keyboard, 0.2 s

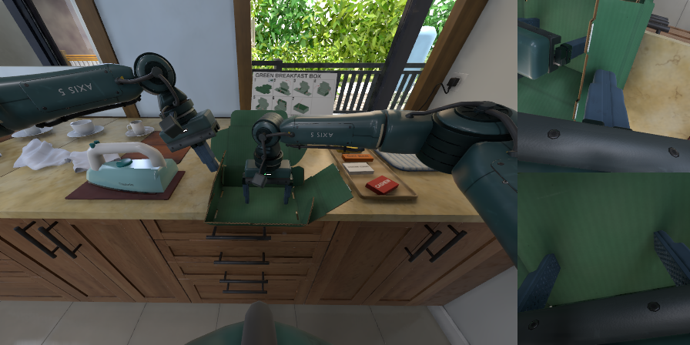R 23 352 358, 0 100 0, -100 0 3, 100. L -112 235 354, 36 93 0, -93 36 2, 0. Base. Head 0 36. Camera 1267, 0 59 81, 100 0 0

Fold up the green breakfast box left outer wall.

L> d11 f2 j1
